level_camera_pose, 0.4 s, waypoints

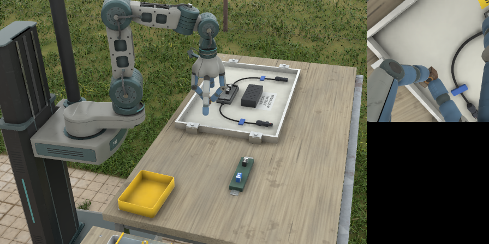R 57 806 1488, 0 100 0, 99 0 -15, 6, tips 0 -11 156, 99 0 155, 0 14 156, -99 0 156. Base. Camera 898, -2 52 85, 100 4 0
R514701622500600500599500485006t500500500i500500500m500500500r500500500 B500500500

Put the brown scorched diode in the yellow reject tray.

R498701588500600500599500514000t500530477m500456461
